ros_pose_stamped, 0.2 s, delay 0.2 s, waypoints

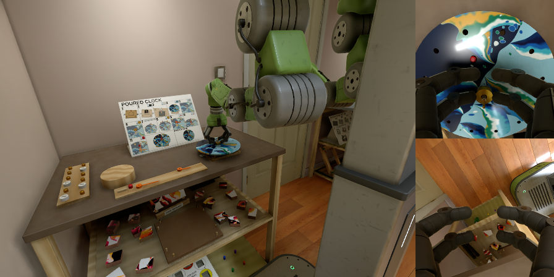R 369 -415 925, 0 0 -100, -86 51 0, 30, tips 18 -23 131, 18 23 131, -18 23 131, -18 -23 131. L 479 78 882, 7 -2 -100, -33 -94 0, 13, tips 18 15 130, 18 -14 130, -18 -19 132, -18 18 132. Base. Camera -230 537 1211, 81 -47 -34, -51 -86 -5
right_pose: {position: {x: 0.3685, y: -0.4155, z: 0.9250}, orientation: {x: -0.496, y: 0.868, z: 0.000, w: 0.002}}
right_gripper: {position: 0.0299}
right_thumb: {thumb_x: 0.0184, thumb_y: -0.0228, thumb_z: 0.1307}
right_index: {index_x: 0.0184, index_y: 0.0230, index_z: 0.1305}
right_middle: {middle_x: -0.0184, middle_y: 0.0229, middle_z: 0.1305}
right_ring: {ring_x: -0.0184, ring_y: -0.0228, ring_z: 0.1307}
left_pose: {position: {x: 0.4793, y: 0.0778, z: 0.8818}, orientation: {x: 0.985, y: -0.166, z: 0.034, w: 0.005}}
left_gripper: {position: 0.0127}
left_thumb: {thumb_x: 0.0183, thumb_y: 0.0151, thumb_z: 0.1299}
left_index: {index_x: 0.0184, index_y: -0.0136, index_z: 0.1297}
left_middle: {middle_x: -0.0184, middle_y: -0.0186, middle_z: 0.1317}
left_ring: {ring_x: -0.0184, ring_y: 0.0182, ring_z: 0.1318}
base: {forward: 0.0000, left: 0.0000, turn_left: 0.000}

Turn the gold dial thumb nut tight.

right_pose: {position: {x: 0.3690, y: -0.4152, z: 0.9248}, orientation: {x: -0.496, y: 0.868, z: 0.000, w: 0.002}}
right_index: {index_x: 0.0184, index_y: 0.0231, index_z: 0.1302}
right_middle: {middle_x: -0.0184, middle_y: 0.0230, middle_z: 0.1303}
right_ring: {ring_x: -0.0184, ring_y: -0.0223, ring_z: 0.1309}
left_pose: {position: {x: 0.4714, y: 0.0686, z: 0.8818}, orientation: {x: 0.857, y: -0.515, z: 0.029, w: 0.016}}
left_gripper: {position: 0.0155}
left_thumb: {thumb_x: 0.0183, thumb_y: 0.0159, thumb_z: 0.1306}
left_index: {index_x: 0.0184, index_y: -0.0156, index_z: 0.1305}
left_middle: {middle_x: -0.0184, middle_y: -0.0138, middle_z: 0.1299}
left_ring: {ring_x: -0.0184, ring_y: 0.0142, ring_z: 0.1309}
base: {forward: -0.0002, left: -0.0006, turn_left: 0.000}
